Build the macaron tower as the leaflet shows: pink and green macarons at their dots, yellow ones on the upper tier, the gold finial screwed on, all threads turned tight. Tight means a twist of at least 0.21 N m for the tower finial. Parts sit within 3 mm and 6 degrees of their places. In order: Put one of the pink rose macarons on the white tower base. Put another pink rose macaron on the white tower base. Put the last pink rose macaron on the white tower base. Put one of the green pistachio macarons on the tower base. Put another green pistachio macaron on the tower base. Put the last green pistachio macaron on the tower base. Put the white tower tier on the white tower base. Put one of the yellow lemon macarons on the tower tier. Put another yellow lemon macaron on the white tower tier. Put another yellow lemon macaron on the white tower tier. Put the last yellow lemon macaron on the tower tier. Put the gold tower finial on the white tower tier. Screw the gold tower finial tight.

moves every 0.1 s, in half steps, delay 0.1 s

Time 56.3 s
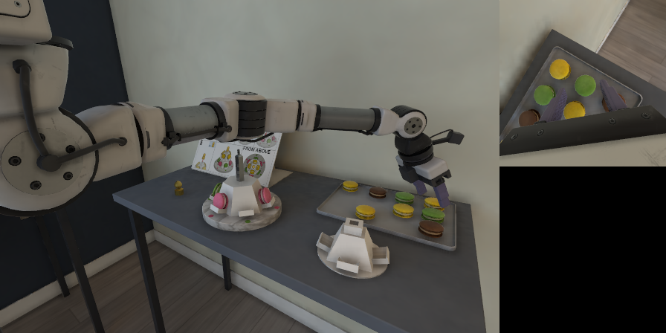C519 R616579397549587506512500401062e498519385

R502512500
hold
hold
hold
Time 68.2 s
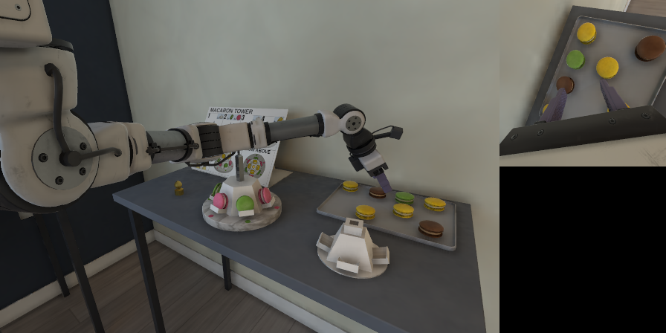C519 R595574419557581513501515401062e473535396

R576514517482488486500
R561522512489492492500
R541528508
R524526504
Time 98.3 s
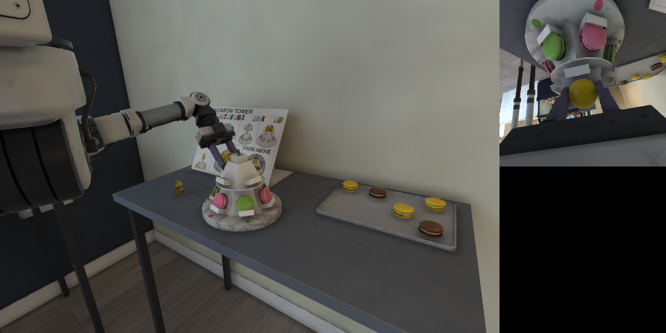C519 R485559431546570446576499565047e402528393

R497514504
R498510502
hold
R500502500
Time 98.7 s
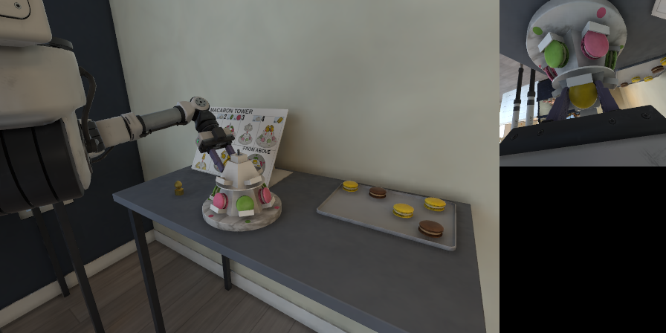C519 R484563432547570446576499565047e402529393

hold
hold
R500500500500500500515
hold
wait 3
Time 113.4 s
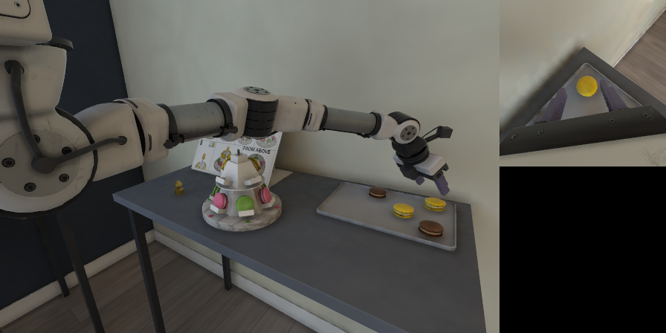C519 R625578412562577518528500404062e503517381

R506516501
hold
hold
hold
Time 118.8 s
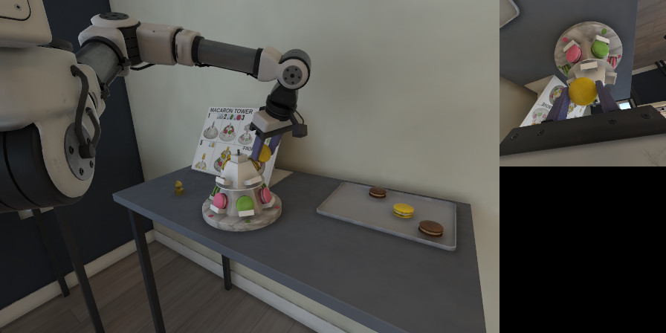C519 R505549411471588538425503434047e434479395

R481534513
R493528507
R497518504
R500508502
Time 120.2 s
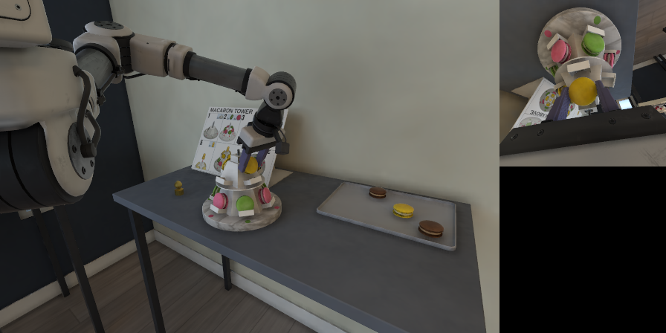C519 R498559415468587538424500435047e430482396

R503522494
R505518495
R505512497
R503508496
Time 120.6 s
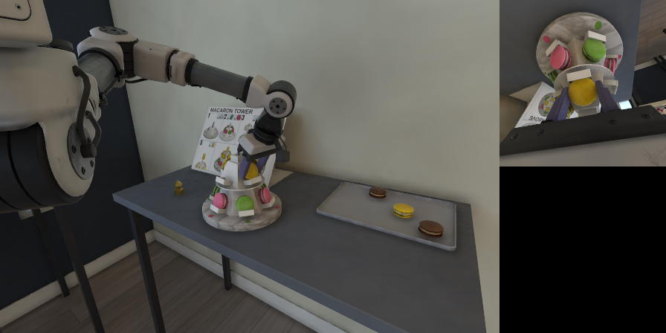C519 R498563414468587538424500435047e431485397

R502506498
hold
R500502500
hold
hold
R500502500500500500515
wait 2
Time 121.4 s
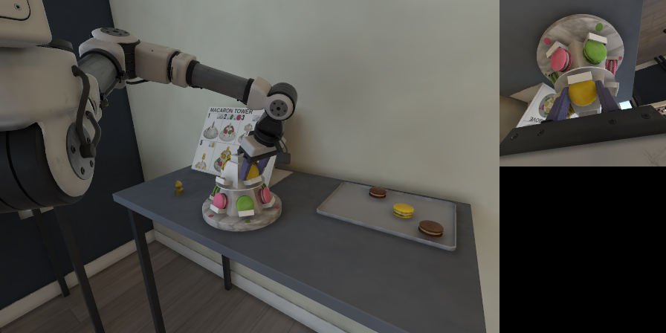C519 R498563414468587538424500435047e432485397

hold
hold
hold
R500496498
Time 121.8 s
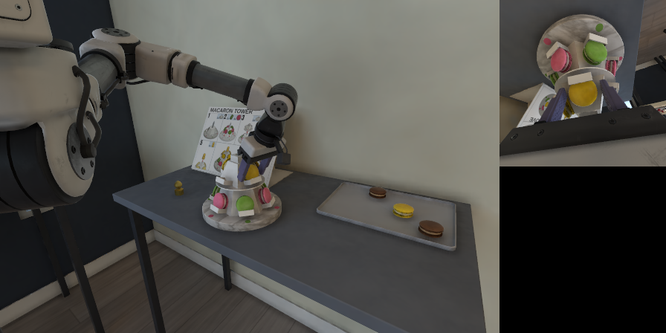C519 R498564414468587538424500435062e432485397

R503494496
R505484493
R510472488
R522456480
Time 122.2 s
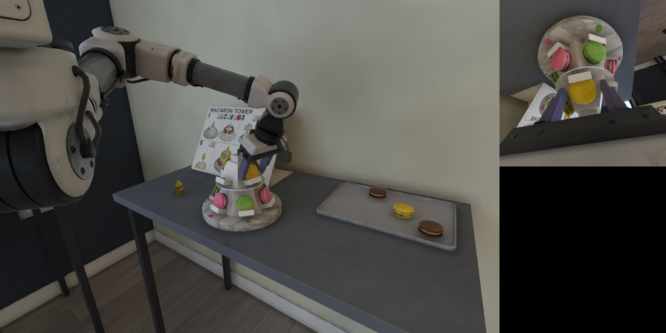C519 R499562413468587538424500435062e432485397

R538444471498498498500
R563452467496496489500
R591478470492490478500
R608506478490486470500
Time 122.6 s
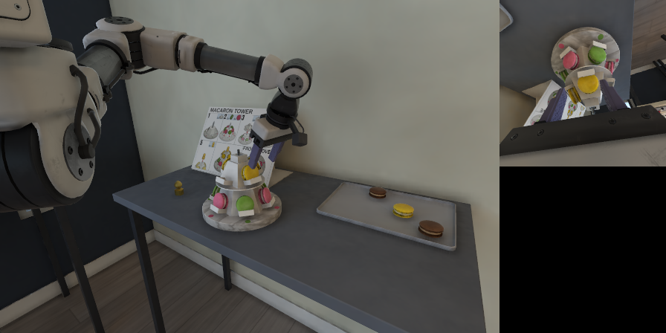C519 R508552407472589536425503434062e437481396

R613526485486484465500
R612534491486482465500
R611538495484482464500
R611538497484482464500
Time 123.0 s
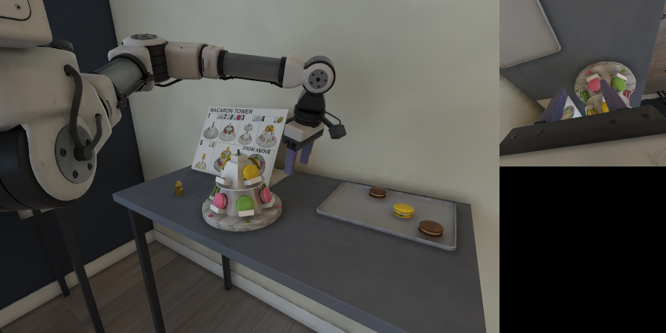C519 R531557404489596525435512425062e447488399

R608538498482482466500
R608538498482482466500
R610536500480482466500
R611534503480482466500
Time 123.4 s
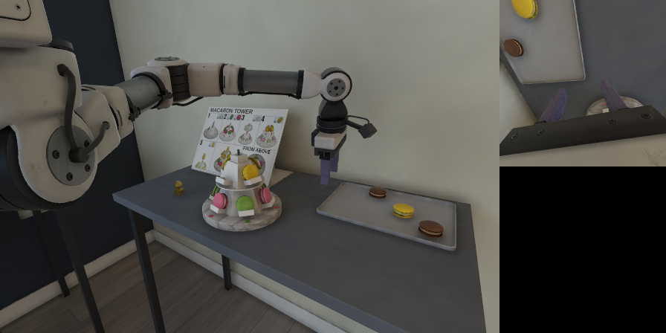C519 R553564404509599512449515415062e457499401

R611532503480482468500
R611530503477482469500
R611526503477482469500
R609524502477482469500
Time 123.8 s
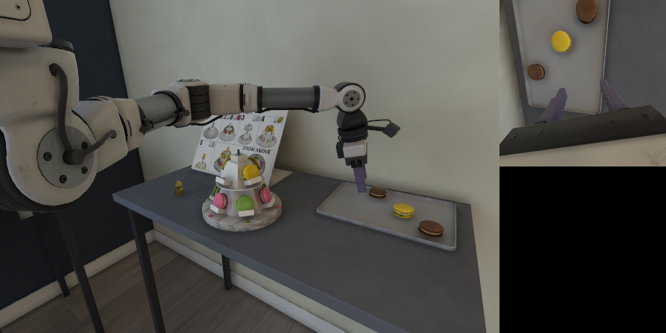C519 R575570405529596499463511408062e467511400

R606522502477484471500
R594524499480486476500
R580530499487490483500
R559534499492494490500
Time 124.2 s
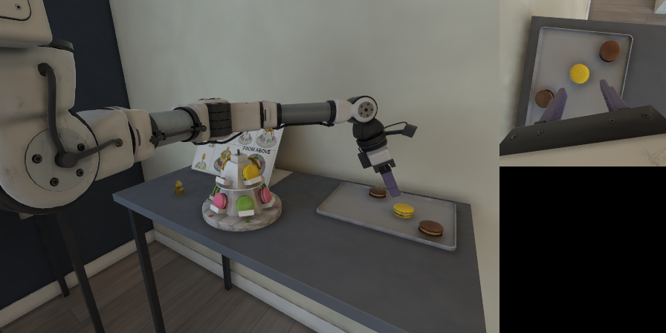C519 R595574405545588490475502403062e478521396

R535538500
R516532501
R506524499
R502512500
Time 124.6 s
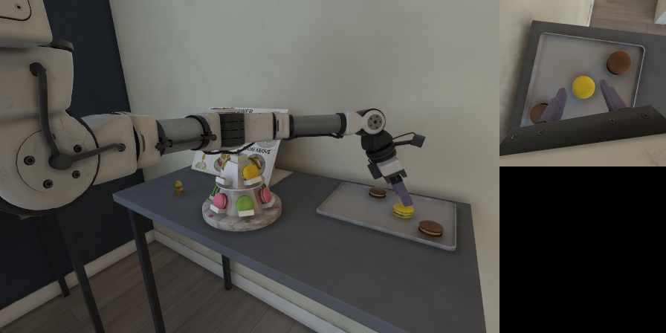C519 R602581405548587488476499403062e486526392

R500506500500500498500
hold
R500500502
hold
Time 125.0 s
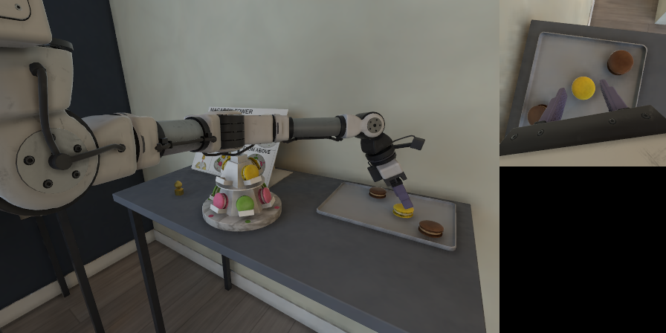C519 R602582405549586488476500403062e485527392

hold
R502508498
R504516499
R506528499
R508532500
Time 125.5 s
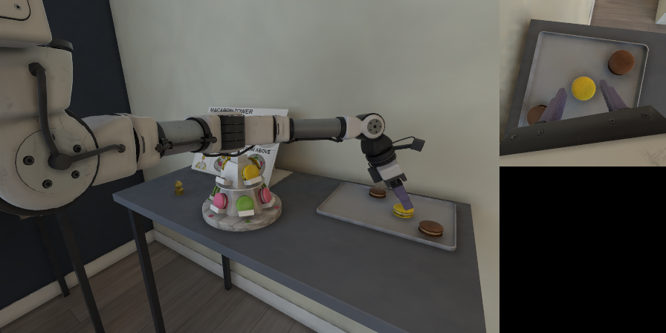C519 R602583405549586488476500403062e486528392

R507532497
R504526499
R502518498
R502512500
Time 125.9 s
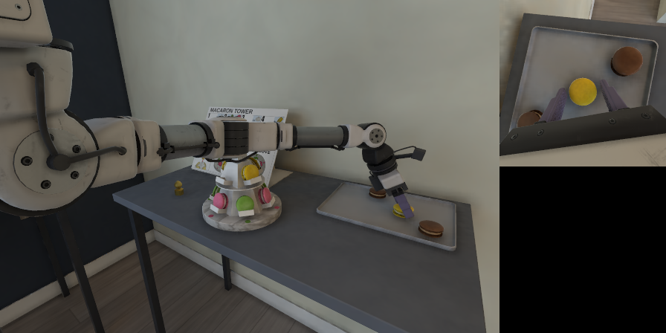C519 R604589404549586488476500403062e488531390

hold
hold
hold
R500500500500500500482
hold
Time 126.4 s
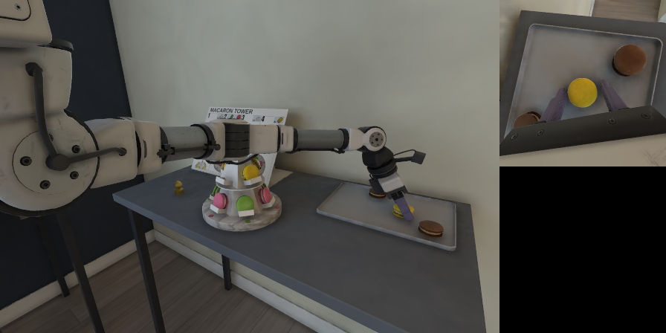C519 R604591405549586488477500403062e488532390

hold
hold
R500500500500500500494
hold
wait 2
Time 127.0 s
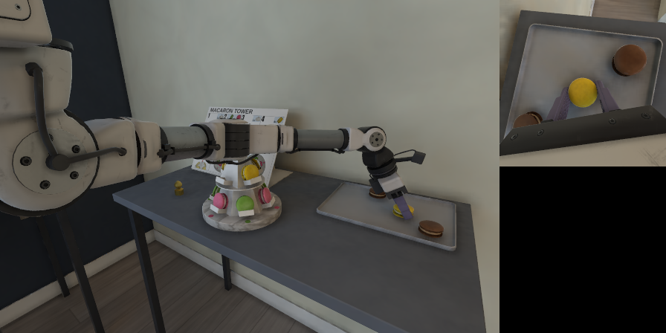C519 R604591405549586488477500403046e488532390

R500494500
R500488500
R500474500
R498460500
R484438499502502500500
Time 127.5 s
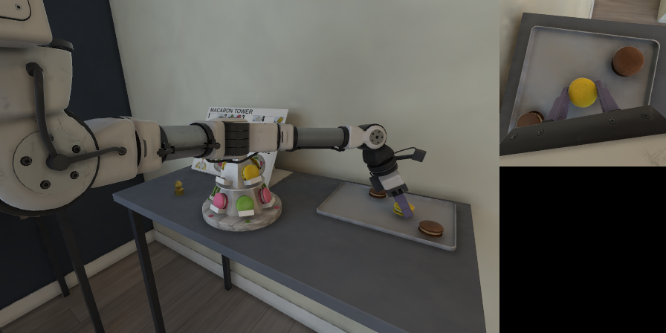C519 R604589404549586488476500403046e488531390

R467424500506506499500
R445422502515516499500
R431430501521524498500e426468537
R424446502525530497500
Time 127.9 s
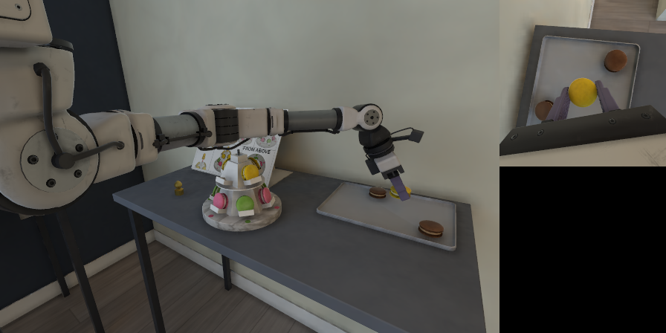C519 R598575404549587490472505404046e480523395

R426456502527532497500
R428464505527532499500
R428466505528532501500
R428468505528532501500
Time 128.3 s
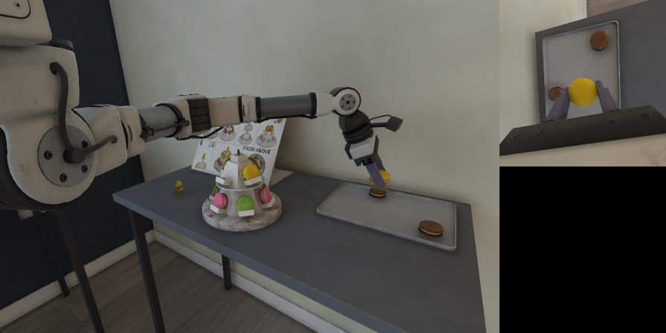C519 R583565405549587497454523415046e464518401

R426468506529532499500
R426470506526532501500
R426472506526532501500
R426472506526532503500
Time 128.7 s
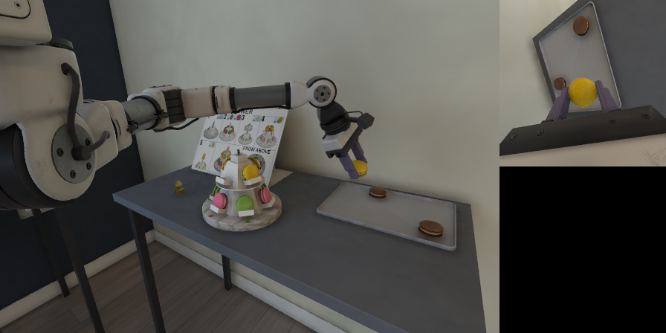C519 R568559406550587504437539433046e449513403

R425472508528530503500
R425470508528530503500
R425470508528530503500
R425472508528532505500
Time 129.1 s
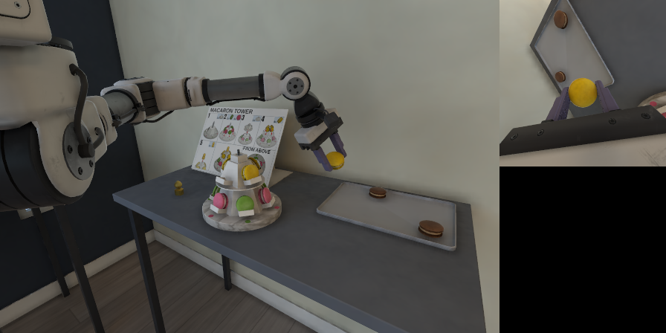C519 R553553407550586510424549457046e434508403

R425472508528532505500
R425472508528530505500
R425472508527530507500
R425474508527530507500
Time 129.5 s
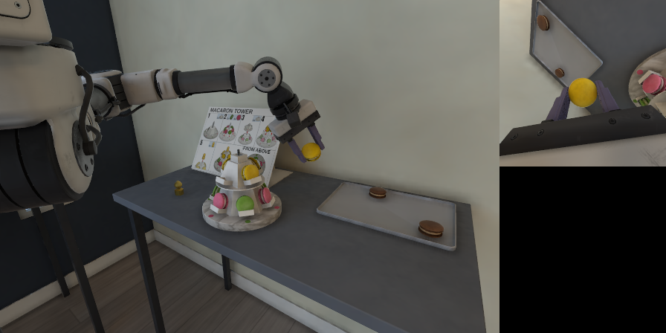C519 R538547408550585516416552485046e418503399

R425472508527530507500e428490470
R423474508529530508500e425492465
R423474508529530510500e427496464
R423474508529528510500
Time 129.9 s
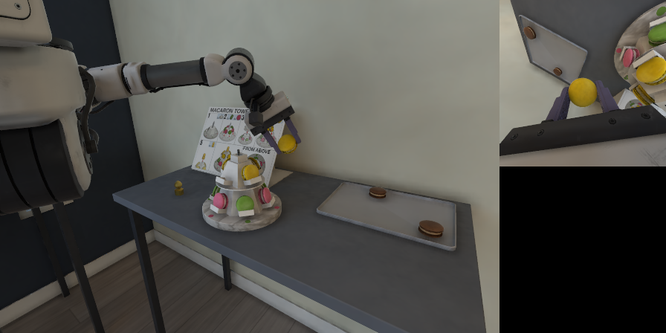C519 R522542410550584523413548513046e404501393

R424476506527528509500
R422478505526528511500
R422480505528530511500
R422484505528530511500
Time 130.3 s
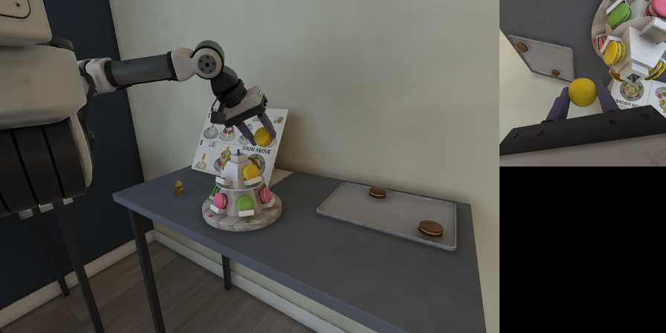C519 R507537411550582529416538539046e389500384

R420490505528528511500
R420498505528528513500
R424512506528528513500
R435538510526526513500
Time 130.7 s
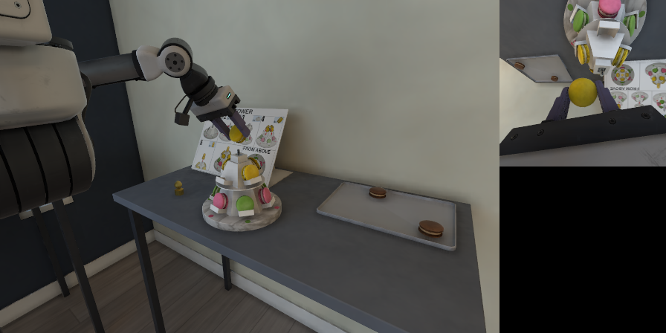C519 R491535412550579536423521561046e375503371

R451560511524524513500
R475572512519518510500
R495570513513512509500
R508560512
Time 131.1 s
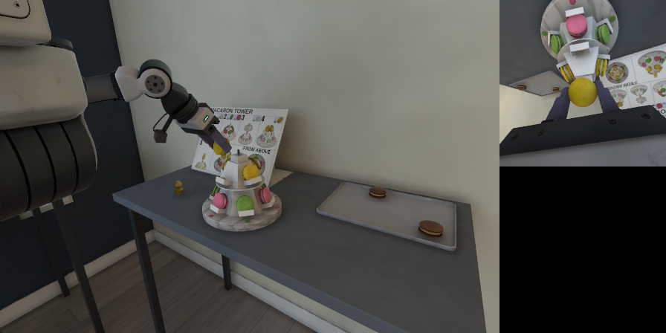C519 R481545414550577540434503575046e367512362

R511546508
R507530503
R504518503e500522502
Re500512502
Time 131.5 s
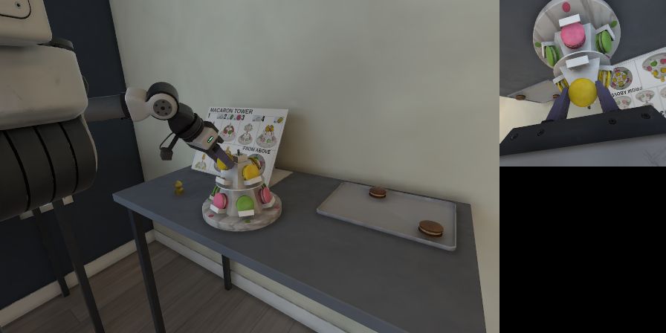C519 R482555416549577541436500576046e368516364

hold
R500500500502500500500
hold
hold
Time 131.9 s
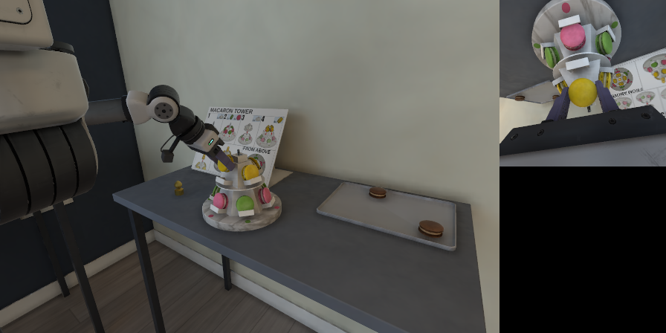C519 R483556416549577541435500576046e368517364

hold
R502504502
R504508503
R506516503
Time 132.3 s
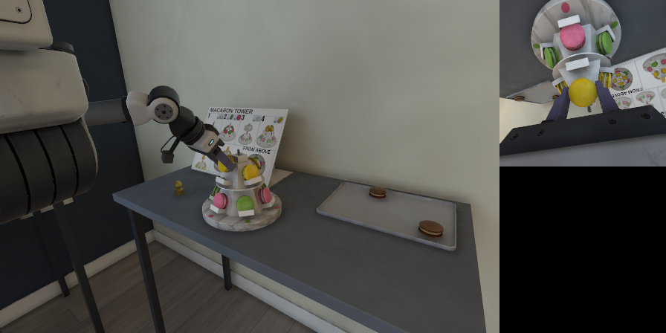C519 R483556416549577542435500576046e368518364

R506522503
R502524500
R496522497
R495518495
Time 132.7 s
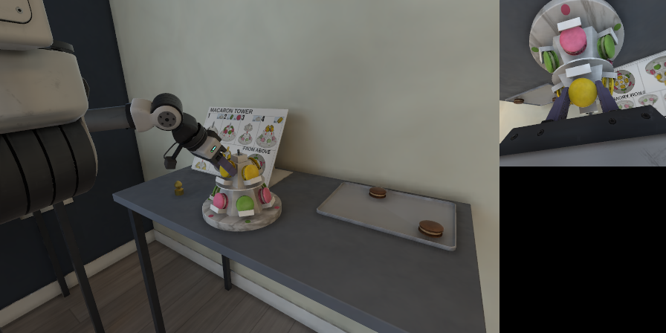C519 R483560416549577542436500576046e369520365

R495516495
R496510497
R498506500
hold
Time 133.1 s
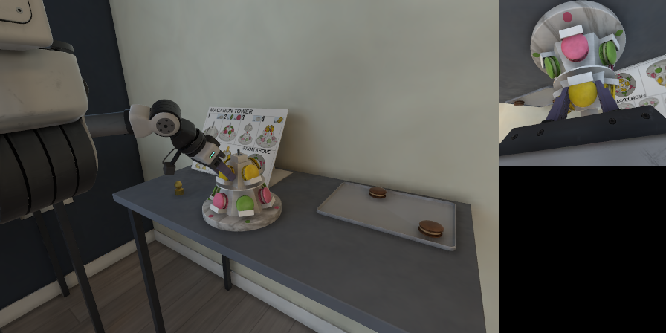C519 R483563416549576542435500576046e368522364

hold
hold
R500502500498500500516
hold
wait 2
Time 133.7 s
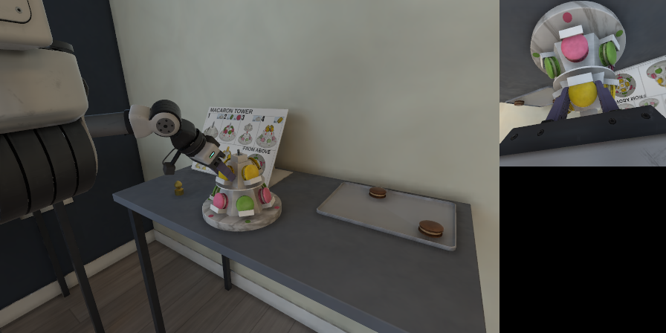C519 R483563416549577541435500576046e368522364

hold
hold
R498498498
R496494497
R491486492
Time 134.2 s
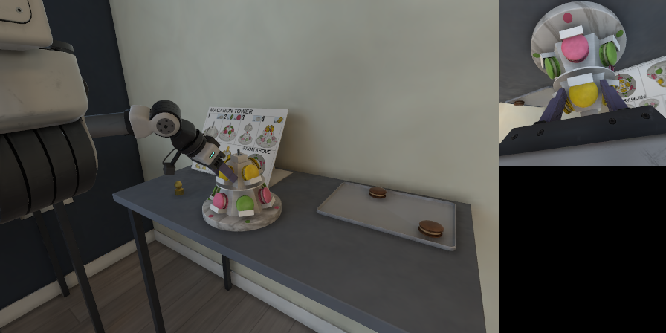C519 R483563416549577541435501576062e368522364

R484476487
R475462481498498500500
R464448477494492497500
R461446478489484494500
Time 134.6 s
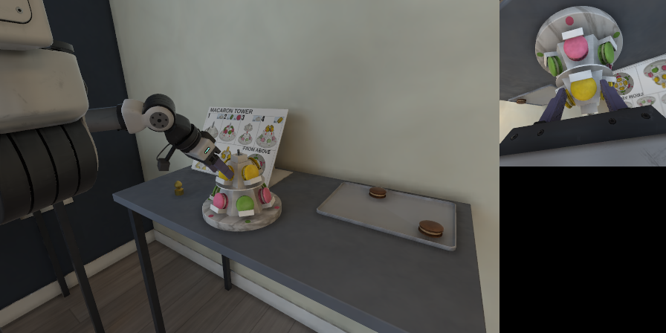C519 R480559413549577541435501576062e366519360

R464458487481476492500
R472474497475470491500
R477484506476468489500
R478492510476466489500e495504495
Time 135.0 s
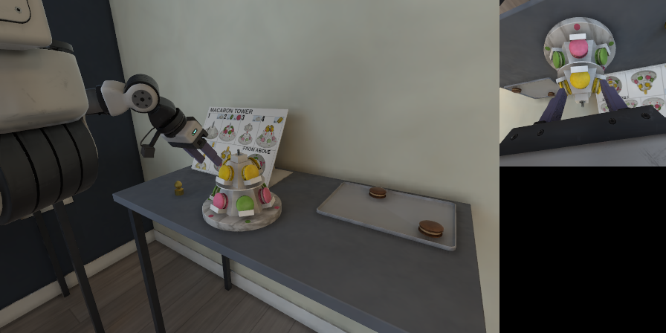C519 R472550410547579539425512565062e362514354

R477496512478466490500
R481500515478466490500
R481504517477466492500
R482504519477466492486
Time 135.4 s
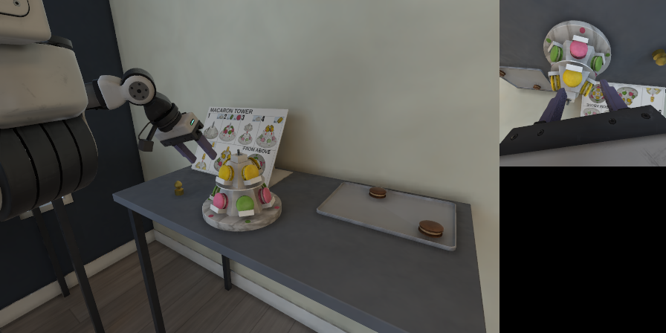C519 R468549412544582537414527542062e362514353

R482504519479466492500
R483506517479466492500
R483508517479466492500
R484508519479464492500
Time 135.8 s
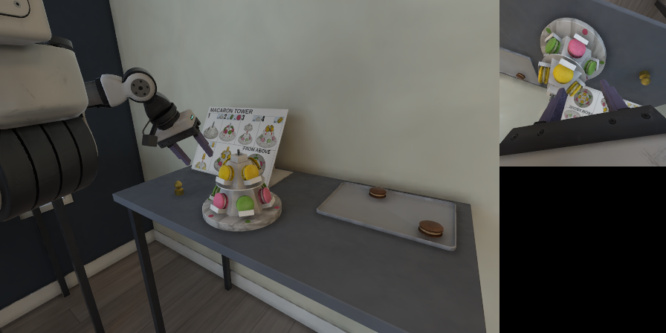C519 R465550416541585534409537516062e362513354

R484510519479464492500
R484510517481464492500
R484510517481464492500
R484508517481464494500
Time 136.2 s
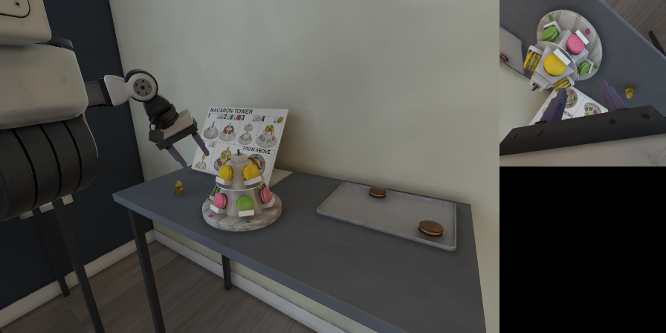C519 R461552419537587531411543488053e363513355

R484508519481464494500
R484508519481464494500
R482510519483462495500
R484510517483462495500
